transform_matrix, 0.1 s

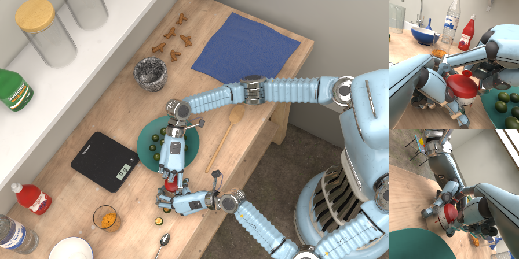R 722 -103 57, 36 3 -93, 18 98 9, 14, tips 14 71 127, 31 141 129, 5 62 75, -9 59 62, -21 58 57. L 734 -79 23, 18 -80 -57, -98 -21 -2, 70, tips 15 -31 127, 28 -112 128, 6 -124 127, -9 -59 62, -21 -58 56. Camera 593 457 1476, 1 -45 -89, -97 21 -12
right matrix: -0.917 0.177 0.359 0.722 0.199 0.980 0.025 -0.103 -0.347 0.094 -0.933 0.057; gripper: 0.014; thumb: 0.014 0.071 0.127; index: 0.031 0.141 0.129; middle: 0.005 0.062 0.075; ring: -0.009 0.059 0.062; little: -0.021 0.058 0.057
left matrix: 0.104 -0.977 0.185 0.734 -0.563 -0.211 -0.799 -0.079 0.820 -0.021 -0.573 0.023; gripper: 0.070; thumb: 0.015 -0.031 0.127; index: 0.028 -0.112 0.128; middle: 0.006 -0.124 0.127; ring: -0.009 -0.059 0.062; little: -0.021 -0.058 0.056

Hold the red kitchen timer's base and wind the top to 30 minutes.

right matrix: -0.907 0.356 0.226 0.719 0.363 0.932 -0.012 -0.101 -0.215 0.071 -0.974 0.057; gripper: 0.000; thumb: 0.012 0.084 0.124; index: 0.028 0.129 0.130; middle: 0.006 0.060 0.071; ring: -0.010 0.059 0.063; little: -0.020 0.058 0.057
left matrix: 0.108 -0.977 0.182 0.734 -0.562 -0.211 -0.800 -0.079 0.820 -0.016 -0.572 0.023; gripper: 0.056; thumb: 0.017 -0.038 0.129; index: 0.026 -0.100 0.125; ring: -0.010 -0.058 0.063; little: -0.019 -0.059 0.056
